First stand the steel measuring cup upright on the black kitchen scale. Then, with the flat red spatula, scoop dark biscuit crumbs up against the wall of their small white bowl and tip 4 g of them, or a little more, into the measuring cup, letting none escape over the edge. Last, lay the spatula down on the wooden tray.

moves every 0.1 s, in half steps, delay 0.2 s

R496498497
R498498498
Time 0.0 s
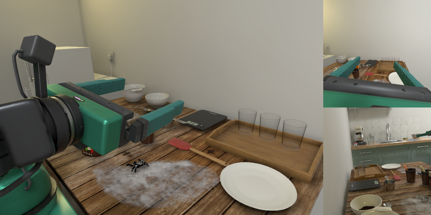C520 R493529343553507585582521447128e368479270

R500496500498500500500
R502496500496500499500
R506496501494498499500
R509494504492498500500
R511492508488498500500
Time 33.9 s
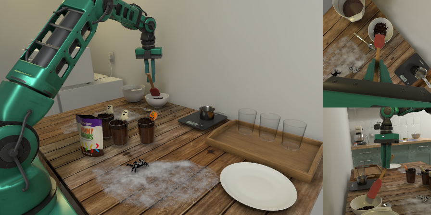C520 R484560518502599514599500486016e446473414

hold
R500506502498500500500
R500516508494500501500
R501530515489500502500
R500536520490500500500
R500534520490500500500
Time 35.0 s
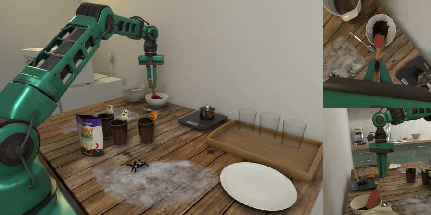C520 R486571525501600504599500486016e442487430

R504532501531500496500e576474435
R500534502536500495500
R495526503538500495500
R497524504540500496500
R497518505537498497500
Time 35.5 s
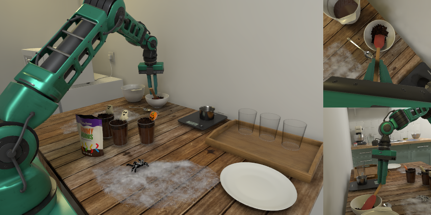C520 R486580528505597525599499486016e454480418

R496512501533498496500
R496508491529500498500
R494502480525500497500
R495498475523500496500
R493498474523500496500
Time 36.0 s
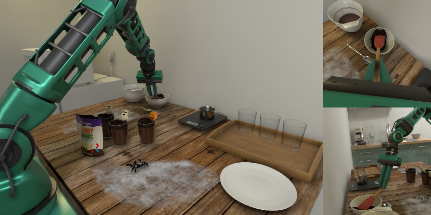C520 R486585528508585552599500486016e465475401

R497498475521500498500
R494496476521498498500
R496498481519498498500
R495498483516500499500
R496498491510500500500
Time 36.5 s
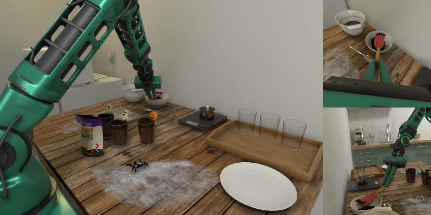C520 R485585522510574567599500486016e468471390

hold
hold
R498496498
hold
hold
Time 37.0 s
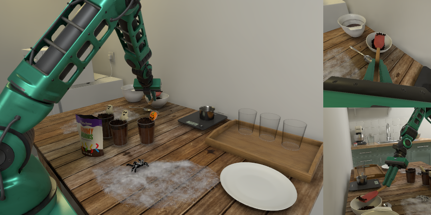C520 R485585520510569571599500486016e470471387

hold
R504496493
R509494487
R514492478
R520490469500502500500
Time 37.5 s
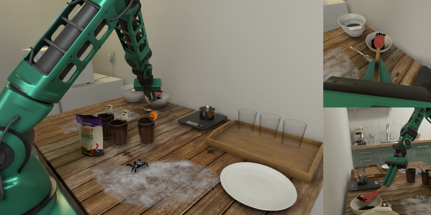C520 R485585519510570571599500486016e470471386

R529488459
R536486452500504500500
R541486445
R542484443500504500500
R547484438
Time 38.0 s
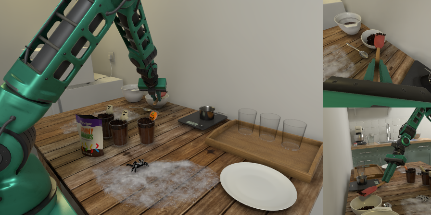C520 R493583510511570571599500484016e470468380

R544486441502502500500
R547486440502504500500
R547488440
R545488439500502500500
R544492441500502500500e528514473
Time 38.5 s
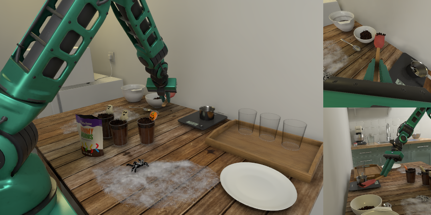C520 R505580495513569571598500481016e469464368

R547492440500504498500e528516473
R547496438
R545496439500504500500
R547498440500504500500
R546500442500504500500
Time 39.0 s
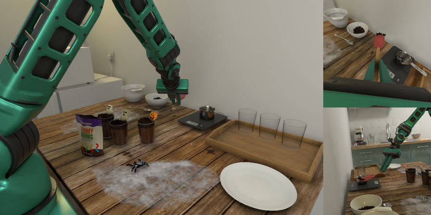C520 R517579480515570570598500479016e469462358

R547502440
R546502442502504500500
R547504440
R546504442
R547506440500504498500
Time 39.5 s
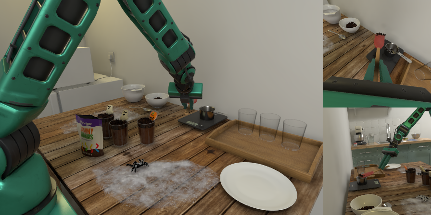C520 R529580465518570570597500475016e470462350

R541504445
R536504452500504500500
R530502461498502502500
R524500470494502501500
R513494486484500499500
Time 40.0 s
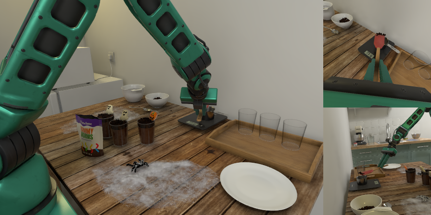C520 R540582452519570569596500473016e473464343

R506488499476500497500
R503474507471498492500
R500464508466496485500
R500456510465494483500
R502458511465492483500
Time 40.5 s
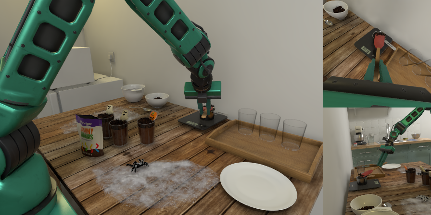C520 R544579450521581555596492474016e469461348

R502460513467490481500
R502464513470488478500
R501466515470486476500
R503466515470486478500
R503468515472486478500
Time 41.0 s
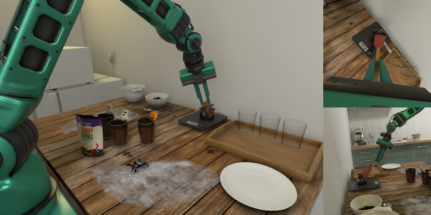C520 R544570454532589533595470489016e458456362

R503470517472484478500
R501474515472480478500
R503476517474478478500
R503476515476480477500
R503476517476480477500
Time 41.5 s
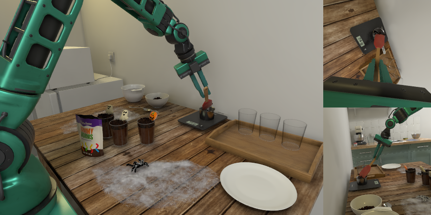C520 R546563458546588516587452513016e452455374

R503476517476478479500
R503478515475476481500
R503478515477476481500
R503480515479476482500
R500486508486486487500
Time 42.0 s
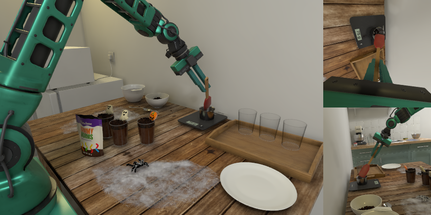C520 R547558463559581508572443540016e448456383

hold
hold
hold
hold
hold
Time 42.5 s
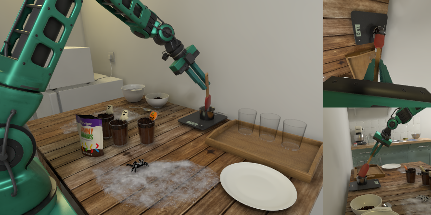C520 R547556464564577507564442551016e446457386

hold
R507488493505498505500
R517476485510496512500
R530464473516494522500
R539460467521492529500
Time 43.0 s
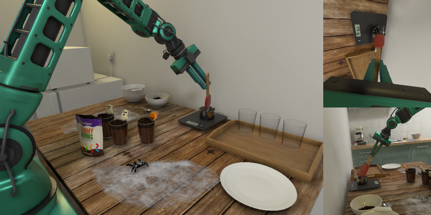C520 R548555464562578509565443550016e446456385

R545468456522492533500
R549478448522492533500
R548494440520492533500
R553506429522494533500
R554522425522494535500
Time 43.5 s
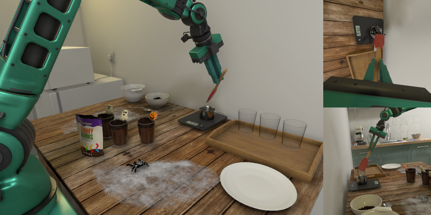C520 R559548454539588525575453546016e453455371

R552532421520494534500
R553538419520494534500
R550540420520492534500
R550544424519492536500
R547544426517494536500
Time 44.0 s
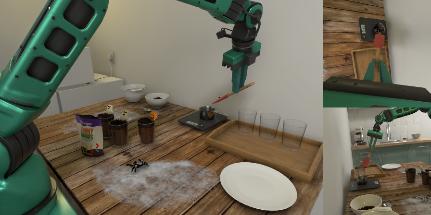C520 R573555436511590541585470544016e474465354

R543548429515494536500
R540552432516494534500
R537568436516494534500
R530580443516494532500
R516594458515494525500
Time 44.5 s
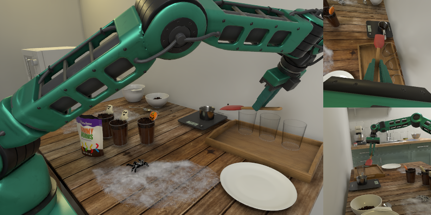C520 R585567418481582553588491547016e500494339

R508600471515496517500
R502600480514500511500
R499596485511500508500
R498576491509500506500
R497552495
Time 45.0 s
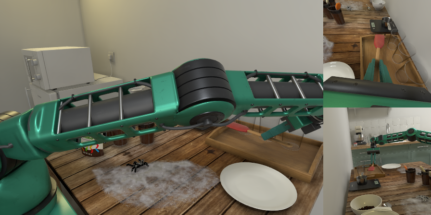C520 R589592409465570562587500549016e514526335

R495532497504500501500
R495520497
R495512497
hold
hold
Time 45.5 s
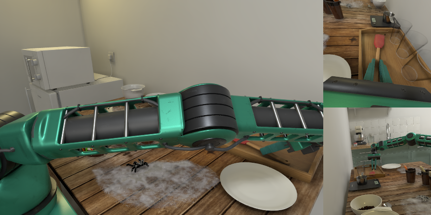C520 R589603409463567565587500550016e517537334

R496496499
hold
hold
R494498499500500500514
hold
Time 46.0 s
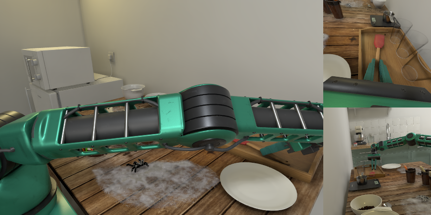C520 R590603409463567564587500549016e517537335

hold
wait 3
R495494497
R496482497
R494464499
R492436498
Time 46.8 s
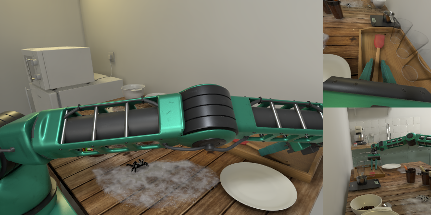C520 R589603409463567564587500550030e517537335

R485412495500502500516
R471404490
R452406484500500500533
R438418482
R431428478502500500540
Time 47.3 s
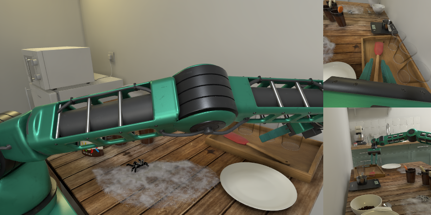C520 R587587408464567565587500549030e514526331

R444450483502500500500
R462466486
R479482494
hold
R496498499
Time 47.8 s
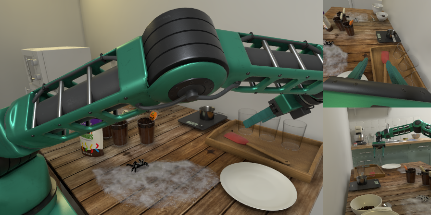C520 R574572404464567565587500549070e504507317

hold
hold
hold
hold
hold
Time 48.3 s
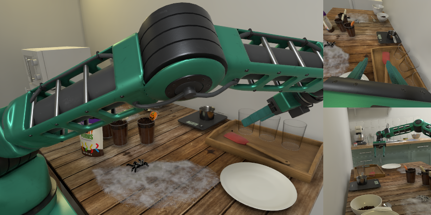C520 R573571404463567565587500549070e503507316

hold
hold
hold
hold
hold
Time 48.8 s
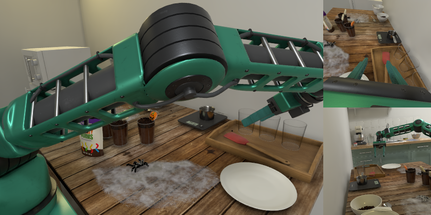C520 R573571404463567565587500549070e503507316

done
